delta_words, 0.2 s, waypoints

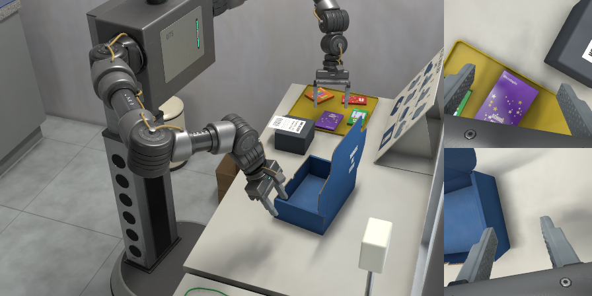R 107 1105 1233, 42 91 3, -51 26 -82, 50. L 332 1135 1776, -5 93 -37, -99 0 13, 94. Base. Camera 1252, -3 59 80, 100 4 0

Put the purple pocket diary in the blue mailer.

R down 1 near 1 L right 13 down 8 away 50 cw 17 B500500500
